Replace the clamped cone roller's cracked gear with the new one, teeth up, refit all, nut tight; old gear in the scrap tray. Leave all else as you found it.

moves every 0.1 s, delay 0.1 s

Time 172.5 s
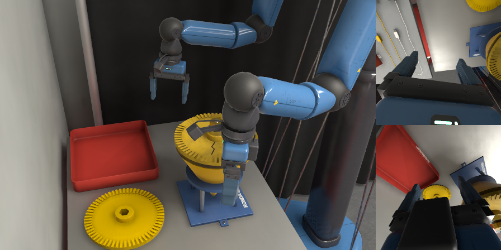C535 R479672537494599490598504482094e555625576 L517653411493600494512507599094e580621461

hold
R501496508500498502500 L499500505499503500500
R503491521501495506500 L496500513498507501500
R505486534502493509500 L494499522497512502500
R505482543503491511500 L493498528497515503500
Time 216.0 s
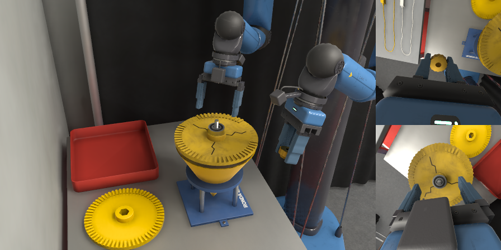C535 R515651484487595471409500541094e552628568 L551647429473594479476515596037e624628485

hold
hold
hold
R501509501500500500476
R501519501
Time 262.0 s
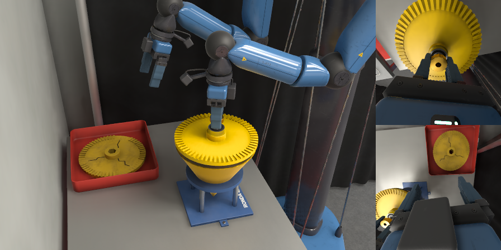C535 R465647527470595488464500593094e549629560 L516660485500600500517500599037e593621489

L500505500500503500500
L501504500500522500500
L501504500500541500500
L501504500500549500500
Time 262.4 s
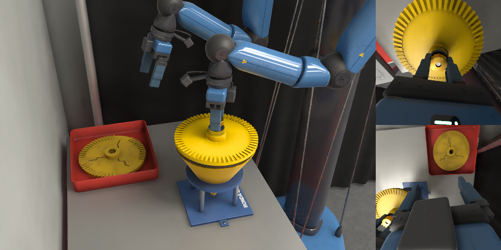C535 R465647527470595488464500593094e549629560 L516662485500600500530500595037e593621489

L501503500500551500500
L501503500500552500500
L501503500500552500500
L501503500500551500500
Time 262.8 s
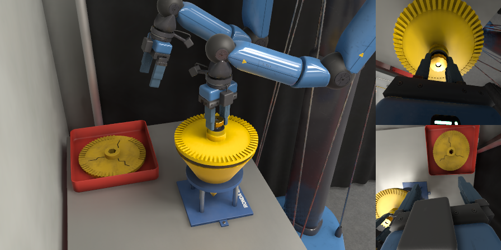C535 R465647527470595488464500593094e549629560 L516662485500600500588500548037e594621489

L501503500500551500500
L501503500500552500500
L501503500500552500500
L501503500500551500500
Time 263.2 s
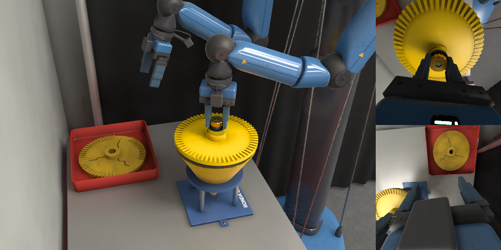C535 R465647527470595488464500593094e549629560 L516662485500600500596500472037e594621489

L501503500500552500500
L502503500500552500500
L502503500500551500500
L502503500500551500500
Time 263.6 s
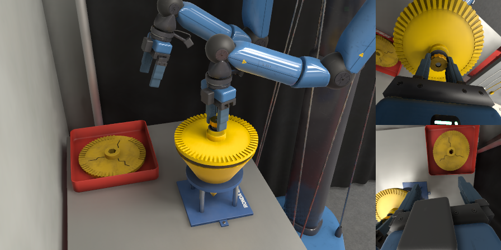C535 R465647528470595488464500593094e549629560 L515662485500600500549500413037e594621489

L502503500500552500500
L502503500500552500500
L502503500500551500500
L502503500500551500500
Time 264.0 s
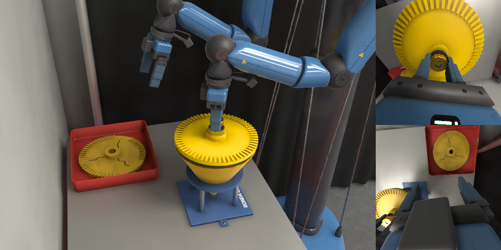C535 R465647528470595488464500593094e548629560 L515662485500600500473500404037e594621489

L502503500500552500500
L502503500500552500500
L502503500500552500500
L501502500500552500500
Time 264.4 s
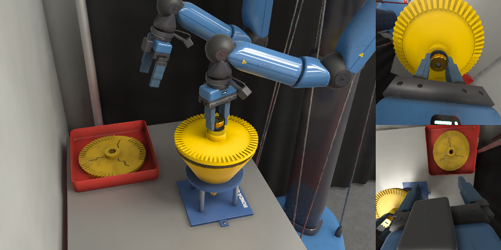C535 R465647528470595488464500593094e549629560 L516662485500600500413500450037e594621489

L501502500500551500500
L501502500500551500500
L501502500500552500500
L501502500500552500500
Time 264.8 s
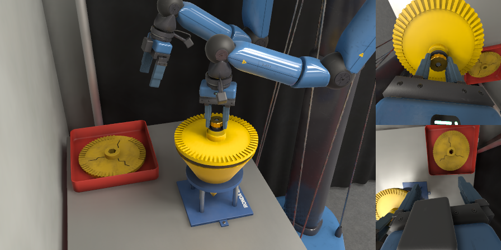C535 R465647527470595488464500593094e549629560 L516662485500600500403500526037e594621489

L501502500500551500500
L501502500500551500500
L501502500500548500514
L501502500500530500500
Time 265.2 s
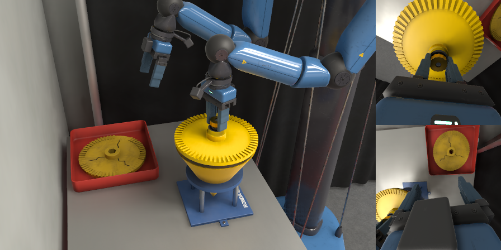C535 R465647527470595488464500593094e549629560 L516662485500600500449500586037e594621489

L501502500500511500500
hold
hold
hold
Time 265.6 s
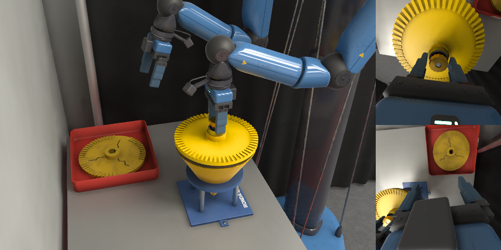C535 R465647527470595488464500593094e548629560 L516663485500600500475500597051e594621489

L500500500500498500500
L500498500500492500500
L500497500500483500500
L500498500500467500500
